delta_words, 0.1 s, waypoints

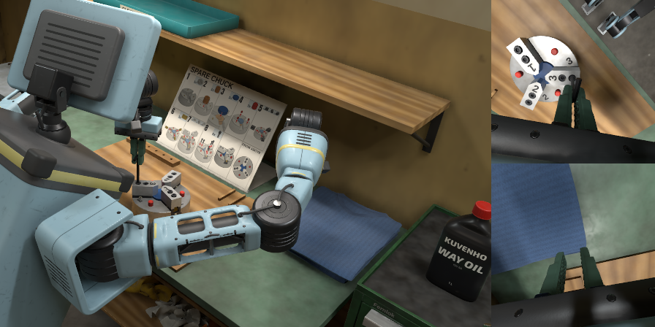R 203 732 1118, 0 100 -1, -65 0 -76, 22. L -206 708 1189, 0 100 -3, -99 0 13, 6. Base. Camera 893, 6 50 86, 99 -11 0

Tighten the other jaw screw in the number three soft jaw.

R up 1 near 1 tipaway 0 L left 1 down 1 cw 41 close 6 B500500500
